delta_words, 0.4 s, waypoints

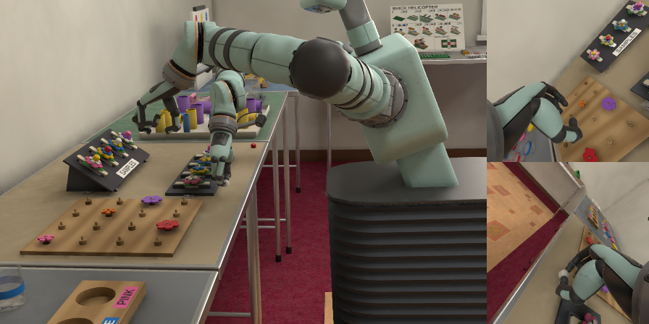R -62 424 1304, -1 100 0, -28 0 -96, 4, tips 15 26 90, 15 48 92, 6 37 55. L -178 281 1198, 0 100 0, 99 0 -15, 16, tips 14 -20 91, 14 -59 91, 6 -36 63. Base. Camera 453, -1 28 96, 100 4 0

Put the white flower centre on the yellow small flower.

R left 22 up 22 away 84 tipaway 0 close 4t501506497i501495497m500501498 L right 0 open 1t500500500i500500500m500500500 B500500500
